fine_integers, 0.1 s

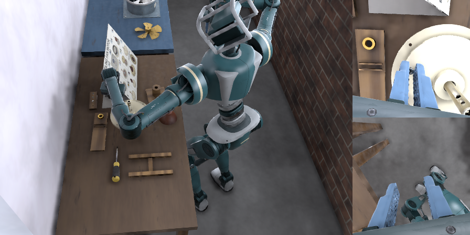R 427 -277 230, 1 1 -100, -66 -75 -1, 36. L 338 435 159, 13 -12 -98, -71 -70 -1, 8. Base. Camera -716 919 1371, 49 -41 -76, -62 -79 3
42662,-27668,23007,-29305,10991,-29,3622,33848,43455,15850,28340,-11805,2626,809,0,0,0

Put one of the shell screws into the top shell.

42666,-27684,23015,-29301,10991,-28,3622,32953,40270,15851,27294,-13662,2469,19,-2,-1,-6
